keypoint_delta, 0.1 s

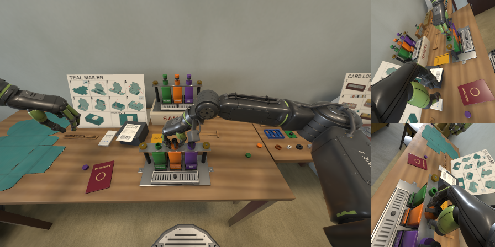R -42 393 298, 1 100 0, -97 1 23, 22, tips 9 27 123, 25 63 125, 6 66 126, -10 40 59, -21 40 53. L -397 295 295, 1 100 0, -88 1 -47, 14, tips 15 -32 124, 23 -61 126, 7 -61 125, -10 -40 66, -21 -39 59. Base. Head 0 43. Camera 532, 0 68 73, 100 0 0

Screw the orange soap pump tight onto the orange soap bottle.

R501500501481500498514499501t511529489i496486495m500484493r500501498l500501498 L500500500t500500500i500499500m500499499r500500500l500500500 B500500500 E500500
